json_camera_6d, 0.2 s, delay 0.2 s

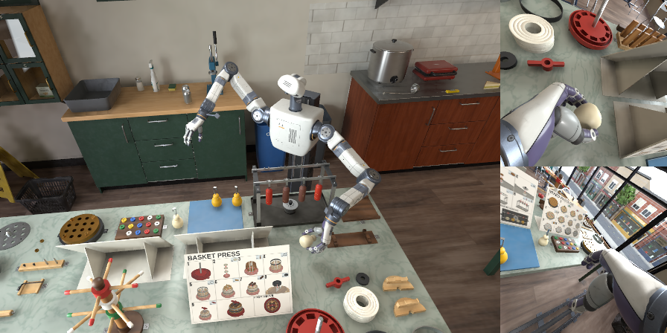R -328 -147 1774, -14 88 44, -62 27 -74, 78, tips 15 0 125, 24 93 126, 7 93 126, -10 40 66, -21 39 60. L 269 353 1416, -80 41 43, -25 -89 37, 51, tips 18 -9 125, 21 -75 126, 4 -73 126, -12 -94 122, -28 -95 107. Base. Camera 1274, -3 -78 -62
{"right": {"position": [-0.328, -0.147, 1.774], "rotation": [0.772, 0.380, -0.510, -0.620, 0.270, -0.737], "gripper": 0.078, "thumb": [0.015, 0.000, 0.125], "index": [0.024, 0.093, 0.126], "middle": [0.007, 0.093, 0.126], "ring": [-0.010, 0.040, 0.066], "little": [-0.021, 0.039, 0.060]}, "left": {"position": [0.269, 0.353, 1.416], "rotation": [-0.540, -0.189, -0.820, -0.253, -0.893, 0.373], "gripper": 0.051, "thumb": [0.018, -0.009, 0.125], "index": [0.021, -0.075, 0.126], "middle": [0.004, -0.073, 0.126], "ring": [-0.012, -0.094, 0.122], "little": [-0.028, -0.095, 0.107]}, "base": [0.000, 0.000, 0.000]}

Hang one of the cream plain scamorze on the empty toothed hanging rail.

{"right": {"position": [-0.328, -0.147, 1.774], "rotation": [0.772, 0.380, -0.510, -0.620, 0.270, -0.737], "gripper": 0.078, "thumb": [0.015, 0.000, 0.125], "index": [0.024, 0.093, 0.126], "middle": [0.007, 0.093, 0.126], "ring": [-0.010, 0.040, 0.066], "little": [-0.021, 0.039, 0.060]}, "left": {"position": [0.276, 0.341, 1.407], "rotation": [-0.384, 0.059, -0.922, -0.352, -0.932, 0.086], "gripper": 0.036, "thumb": [0.019, -0.026, 0.123], "index": [0.021, -0.064, 0.124], "middle": [0.004, -0.066, 0.124], "ring": [-0.012, -0.094, 0.122], "little": [-0.028, -0.096, 0.106]}, "base": [0.000, 0.000, 0.000]}
